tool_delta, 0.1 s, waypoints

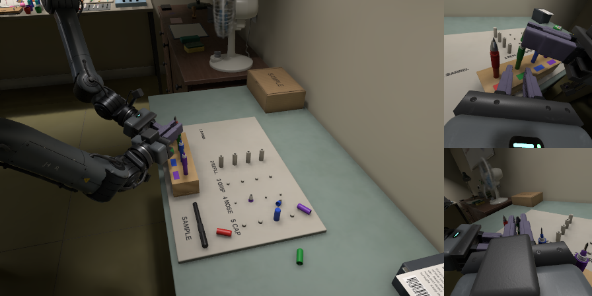R -127 486 743, 52 -6 85, 85 0 -52, 13. L -158 546 767, 86 34 -38, -41 0 -91, 25. Base. Camera 1409, 0 60 80, 100 0 0

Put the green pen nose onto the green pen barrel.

R492500500500500500495 L500500500500502500500 B500501500
